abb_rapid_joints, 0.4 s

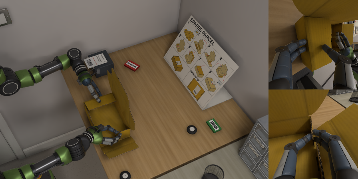R joints -11 -8 91 60 -27 41, 606 -113 809, 90 -11 -43, -13 -99 0, 0, tips 0 -9 145, 12 5 146, -12 6 146. L joints 10 15 74 79 -97 67, 594 109 842, 26 -63 -73, -23 -78 58, 43, tips 0 33 146, 12 -27 147, -12 -28 147. Torso joints 615. Base. Camera 354 -854 2121, 26 57 -78, 91 -42 0
T_ROB_R: MoveAbsJ [-11.1,-7.8,91.2,60.5,-26.8,41.0], vmax, fine, tool0;
T_ROB_R: g_MoveTo 0.0;
T_ROB_R: Set_thumb [0.0,-9.1,144.8];
T_ROB_R: Set_index [11.5,5.5,146.0];
T_ROB_R: Set_middle [-11.5,5.7,146.1];
T_ROB_L: MoveAbsJ [9.9,15.4,74.0,78.9,-96.6,67.2], vmax, fine, tool0;
T_ROB_L: g_MoveTo 43.2;
T_ROB_L: Set_thumb [0.0,33.0,146.4];
T_ROB_L: Set_index [11.5,-27.0,146.6];
T_ROB_L: Set_middle [-11.5,-27.6,146.9];
Set_torso [615.5];
Set_base [0.0,0.0,0.0];

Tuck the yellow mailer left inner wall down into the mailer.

T_ROB_R: MoveAbsJ [-11.4,-8.0,89.7,66.1,-25.3,34.0], vmax, fine, tool0;
T_ROB_R: g_MoveTo 0.1;
T_ROB_R: Set_thumb [0.0,6.7,137.0];
T_ROB_R: Set_index [11.5,-6.5,140.0];
T_ROB_R: Set_middle [-11.5,-8.2,139.7];
T_ROB_L: MoveAbsJ [4.4,10.6,85.2,65.1,-87.0,71.9], vmax, fine, tool0;
T_ROB_L: g_MoveTo 37.8;
T_ROB_L: Set_thumb [0.0,30.1,145.2];
T_ROB_L: Set_index [11.5,-23.0,145.7];
T_ROB_L: Set_middle [-11.5,-22.6,146.0];
Set_base [0.1,0.0,0.0];
